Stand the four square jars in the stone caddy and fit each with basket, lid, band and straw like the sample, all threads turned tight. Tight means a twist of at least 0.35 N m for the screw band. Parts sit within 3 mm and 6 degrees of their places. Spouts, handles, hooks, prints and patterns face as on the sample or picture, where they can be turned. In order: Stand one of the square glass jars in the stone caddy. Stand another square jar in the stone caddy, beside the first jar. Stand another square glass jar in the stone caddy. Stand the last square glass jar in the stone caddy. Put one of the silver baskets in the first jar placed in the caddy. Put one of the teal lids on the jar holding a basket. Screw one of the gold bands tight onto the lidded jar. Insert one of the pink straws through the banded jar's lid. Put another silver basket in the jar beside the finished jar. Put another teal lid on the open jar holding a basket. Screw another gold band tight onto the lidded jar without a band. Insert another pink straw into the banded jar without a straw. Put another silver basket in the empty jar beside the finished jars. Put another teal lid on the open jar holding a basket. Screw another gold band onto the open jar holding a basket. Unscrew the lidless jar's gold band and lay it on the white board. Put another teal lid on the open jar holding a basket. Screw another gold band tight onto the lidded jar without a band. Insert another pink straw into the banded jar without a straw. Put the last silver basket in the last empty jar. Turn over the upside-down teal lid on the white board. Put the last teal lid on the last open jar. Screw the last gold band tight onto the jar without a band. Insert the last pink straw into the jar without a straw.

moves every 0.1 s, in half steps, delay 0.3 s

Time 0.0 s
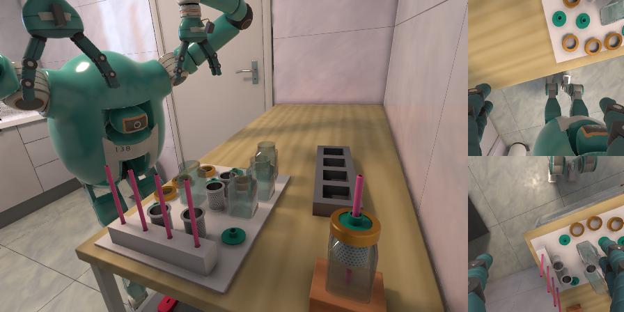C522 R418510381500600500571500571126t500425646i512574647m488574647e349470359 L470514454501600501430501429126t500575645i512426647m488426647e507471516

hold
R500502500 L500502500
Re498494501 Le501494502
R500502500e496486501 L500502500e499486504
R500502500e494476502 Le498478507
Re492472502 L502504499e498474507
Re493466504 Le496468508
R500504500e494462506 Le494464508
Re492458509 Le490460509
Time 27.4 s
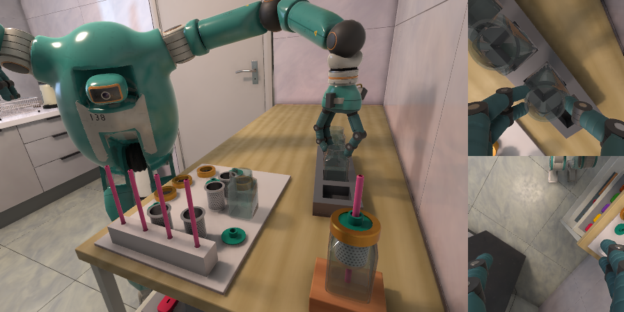C522 R371510373500600500597500524126t500425646i512574647m488574647e300448398 L554558393499600500548500413041t500530645i512472647m488472647e530478460

L489466497500502500500t500503500i500496500m500496500
L457464485500504500500t500509500i500491500m500491500
L424478472500506500500
L401488461500508500500
L393492457500510500500e486484469
L389494456500510500500
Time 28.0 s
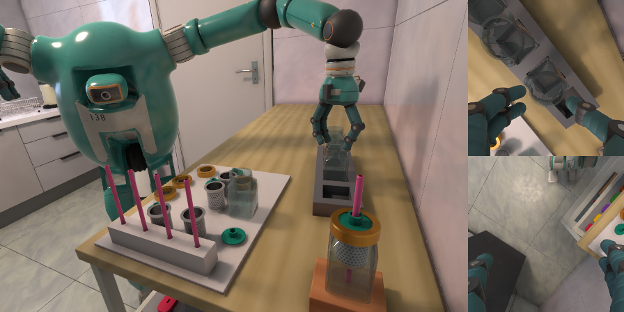C522 R371510373500600500597500524126t500425646i512574647m488574647e300448398 L548552391499600500547500412055t500537645i512465647m488465647e529475461

L390496458500510500500
L390502460503510501500
L394500459501510502500
L404504464501508502500
L418506468500506500500
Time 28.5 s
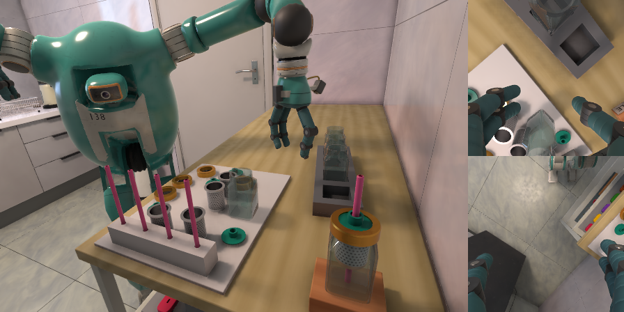C522 R371510373500600500597500524126t500425646i512574647m488574647e301447398 L519550380500600500539500408062t500540645i512461647m488461647e525472450

L439510476500506500500
L459512484
L479508494
hold
L500500500
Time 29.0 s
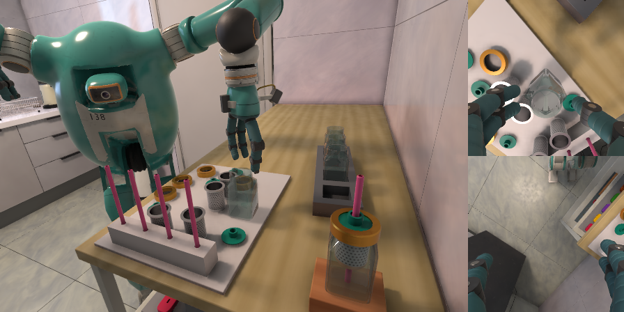C522 R371510373500600500597500524126t500425646i512574647m488574647e301447398 L497552372500600501532501405062t500540645i512461647m488461647e519474439

hold
L502504499t500496500i500504500m500504500
L502516499t500495500i500505500m500505500e499502498
L500528500t500495500i500505500m500505500e498506494
L500526500t500495500i500505500m500505500e498508494
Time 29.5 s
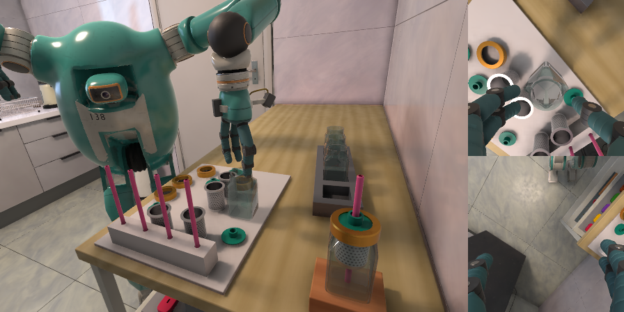C522 R371510373500600500597500524126t500425646i512574647m488574647e301447398 L496553371500600501532501405061t500540645i512462647m488462647e519474439

L500518500t500495500i500505500m500505500
Lt500495500i500505500m500505500
Lt500495500i500506500m500505500
Lt500495500i500506500m500505500
Lt500499500i500501500m500501500
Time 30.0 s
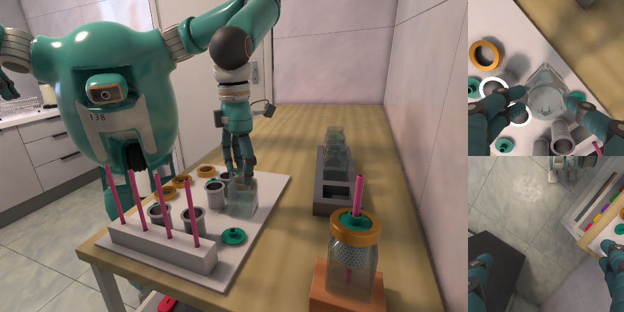C522 R371510373500600500597500524126t500425646i512574647m488574647e300448398 L496558371500600501532501405046t500532645i512469647m488469647e518475437

Lt500492498i500506498m500505498
Lt500484496i500511497m500511497
Lt500479493i500516495m500515496
Li500515496
L502496499t500480494i500516496m500516496
L511482501
L523464501
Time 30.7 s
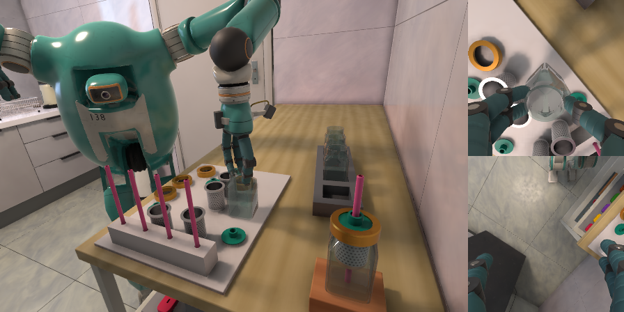C522 R371510373500600500597500524126t500425646i512574647m488574647e301448398 L496558371500600501532501405040t500528645i512472647m488472646e518475437

L554458504500498500500
L583460504500496500500
L607466507500494500500
L616474507
L620482507500496500500
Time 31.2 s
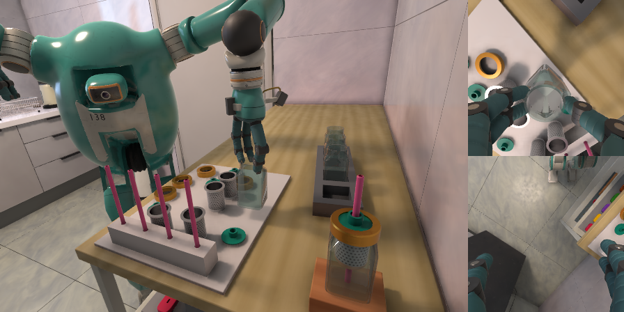C522 R371510373500600500597500524126t500425646i512574647m488574647e300448398 L507550372500600501534501406040t500528645i512472647m488472646e521473442

L618486508500494500500
L609494506500494500500
L592504506499496498500
L564514504
L539520502499498498500e496512487
